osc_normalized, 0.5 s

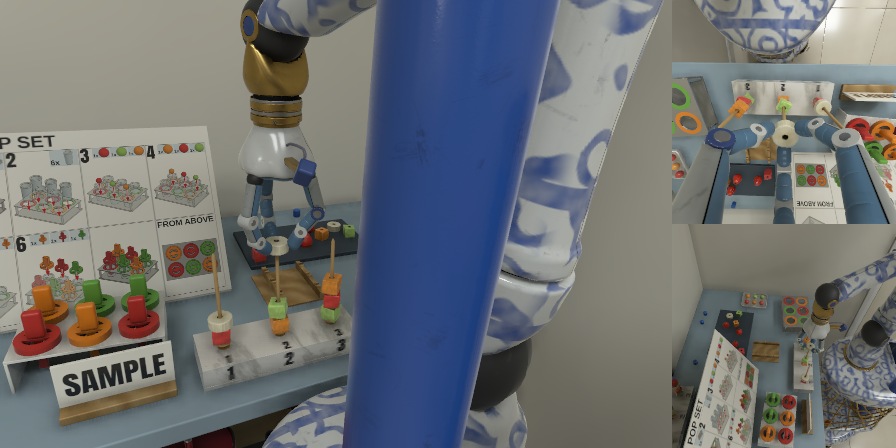R 328 79 186, 1 -1 -100, 49 87 0, 26, tips 0 -20 146, 20 11 146, -18 10 147. Base. Camera -178 248 438, 82 -41 -40, -43 -90 5

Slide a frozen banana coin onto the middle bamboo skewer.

[0.004, -0.011, -0.407, 0.000, 0.000, 0.000, 0.84, 0.000, -0.003, 0.006, -0.008, 0.009, 0.000, 0.000, 0.000, 0.000, 0.000, 0.000, 0.000]
